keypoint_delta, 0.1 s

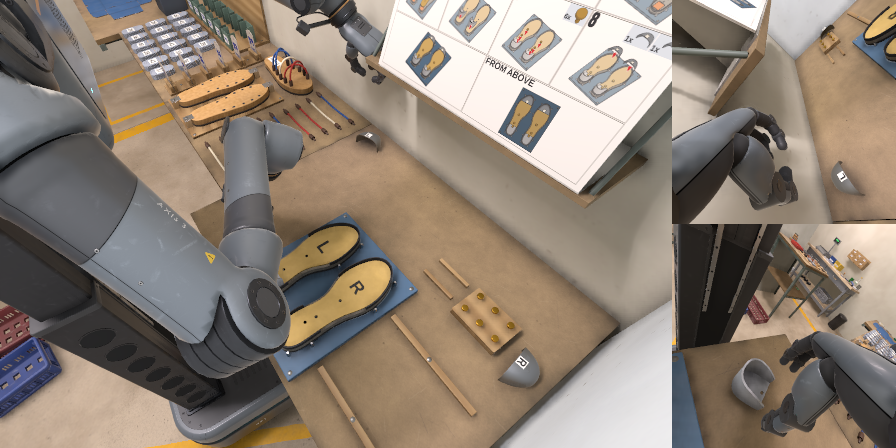R -227 604 510, 0 100 -1, -93 1 37, 71, tips 17 3 124, 28 90 125, 6 91 125, -13 41 66. L 54 473 796, 15 98 15, -80 3 60, 12, tips 17 -26 107, 26 -66 109, 6 -44 75, -13 -40 66. Base. Camera 1529, -5 79 60, 100 6 0

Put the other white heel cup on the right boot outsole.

R493501501504501503495500503t500500500i500500500m500499500r500500499 L500500500497500502504500496t500500500i500500500m500500500r500500500 B500500500
